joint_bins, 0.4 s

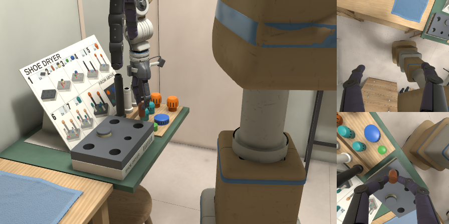R joints 73 43 -113 98 -57 -17 19, 322 -312 143, 0 0 -100, -55 84 0, 16, tips 0 -17 145, 0 16 146. L joints 128 36 -90 134 -84 37 -80, 266 222 502, 0 0 -100, 0 -100 0, 126, tips 0 75 146, 0 -74 147. Torso joints 666. Base. Camera 169 769 666, 5 -89 -45, -100 -6 -1

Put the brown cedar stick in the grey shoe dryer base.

126 86 139 104 113 133 150 3 128 128 128 128 128 128 128 128 128 128 128 128 128 255 128 128 128 128 128 128 128 128 128 128
